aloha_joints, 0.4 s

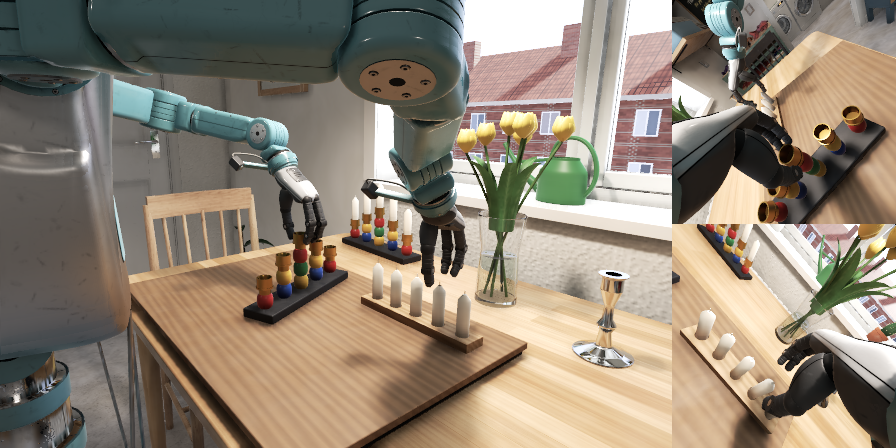R joints 96 50 -114 93 55 -38 55, 580 -269 131, 0 1 -100, 98 17 0, 52, tips 15 13 124, 24 80 125, 6 80 125. L joints 86 27 -95 92 88 -44 -16, 487 10 154, 1 1 -100, -22 98 1, 34, tips 15 -22 124, 24 -71 125, 6 -71 125. Torso joints 303. Base. Camera 19 -706 374, 60 77 -23, 79 -62 0
[1.497, 0.474, -1.659, 1.605, 1.540, -0.775, -0.278, 0.36, 0.015, -0.022, 0.124, 0.024, -0.071, 0.125, 0.006, -0.071, 0.125, 1.671, 0.880, -1.985, 1.627, 0.955, -0.655, 0.960, 0.54, 0.015, 0.013, 0.124, 0.024, 0.080, 0.125, 0.006, 0.080, 0.125, 0.303, 0.000, 0.000, 0.000]

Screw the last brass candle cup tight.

[1.458, 0.472, -1.653, 1.834, 0.837, -0.979, 0.857, 0.36, 0.015, -0.022, 0.125, 0.024, -0.072, 0.125, 0.007, -0.072, 0.125, 1.669, 0.879, -1.985, 1.625, 0.954, -0.654, 0.961, 0.54, 0.015, 0.013, 0.124, 0.024, 0.080, 0.125, 0.006, 0.081, 0.125, 0.303, 0.000, 0.000, 0.000]
